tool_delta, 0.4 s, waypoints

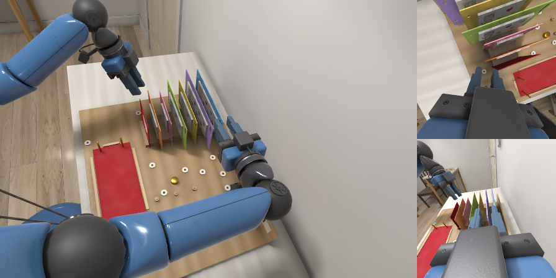R 107 476 372, -33 21 92, 94 -4 35, 24. L -137 554 546, 40 91 -7, -17 0 -99, 25. Base. Camera 692, 12 82 56, 99 -14 0

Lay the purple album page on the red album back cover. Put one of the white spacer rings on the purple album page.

R418496517 L466500577 B500500500
